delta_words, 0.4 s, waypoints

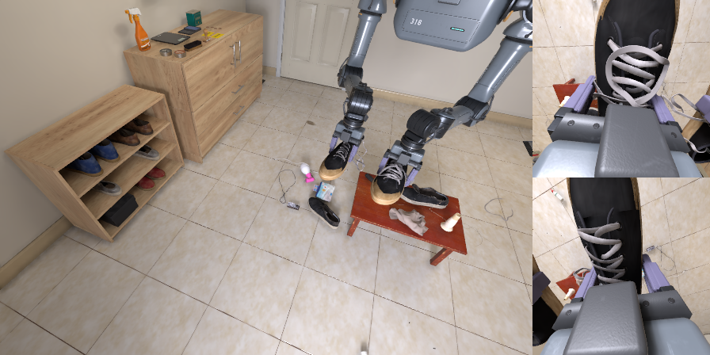R 311 627 737, -8 99 -11, -82 0 57, 70. L 475 627 623, -8 99 -11, -82 0 57, 87. Base. Camera 1405, 2 72 69, 100 -3 0

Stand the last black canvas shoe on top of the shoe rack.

R up 1 near 1 ccw 1 close 9 L up 1 near 1 tipaway 0 close 40 B516496489
